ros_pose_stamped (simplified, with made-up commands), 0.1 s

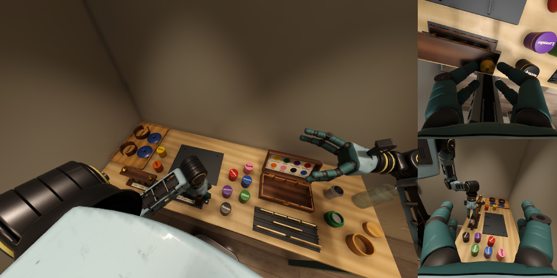R 446 -113 410, -26 96 -12, 95 28 15, 112, tips 19 -66 131, 19 66 131, -19 66 131, -19 -66 131. L 277 170 128, 0 0 -100, 42 -91 0, 30, tips 19 23 131, 19 -23 131, -19 -22 131, -19 22 131. Base. Camera 120 35 748, 56 30 -78, 47 -88 0
right_pose: {position: {x: 0.4460, y: -0.1134, z: 0.4101}, orientation: {x: -0.410, y: -0.627, z: -0.441, w: 0.495}}
right_gripper: {position: 0.1117}
right_thumb: {thumb_x: 0.0186, thumb_y: -0.0658, thumb_z: 0.1312}
right_index: {index_x: 0.0186, index_y: 0.0657, index_z: 0.1312}
right_middle: {middle_x: -0.0186, middle_y: 0.0657, middle_z: 0.1312}
right_ring: {ring_x: -0.0186, ring_y: -0.0657, ring_z: 0.1312}
left_pose: {position: {x: 0.2767, y: 0.1703, z: 0.1283}, orientation: {x: 0.976, y: 0.217, z: -0.001, w: 0.002}}
left_gripper: {position: 0.0298}
left_thumb: {thumb_x: 0.0189, thumb_y: 0.0229, thumb_z: 0.1307}
left_index: {index_x: 0.0186, index_y: -0.0231, index_z: 0.1313}
left_middle: {middle_x: -0.0186, middle_y: -0.0219, middle_z: 0.1307}
left_ring: {ring_x: -0.0186, ring_y: 0.0224, ring_z: 0.1311}
base: {forward: 0.0000, left: 0.0000, turn_left: 0.000}

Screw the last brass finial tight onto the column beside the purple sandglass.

right_pose: {position: {x: 0.4462, y: -0.1136, z: 0.4099}, orientation: {x: -0.410, y: -0.626, z: -0.440, w: 0.495}}
left_pose: {position: {x: 0.2784, y: 0.1651, z: 0.1286}, orientation: {x: 0.937, y: 0.349, z: -0.002, w: -0.001}}
left_gripper: {position: 0.0297}
left_thumb: {thumb_x: 0.0189, thumb_y: 0.0233, thumb_z: 0.1311}
left_index: {index_x: 0.0186, index_y: -0.0228, index_z: 0.1312}
left_middle: {middle_x: -0.0186, middle_y: -0.0218, middle_z: 0.1306}
left_ring: {ring_x: -0.0186, ring_y: 0.0224, ring_z: 0.1312}
base: {forward: -0.0001, left: 0.0001, turn_left: 0.000}
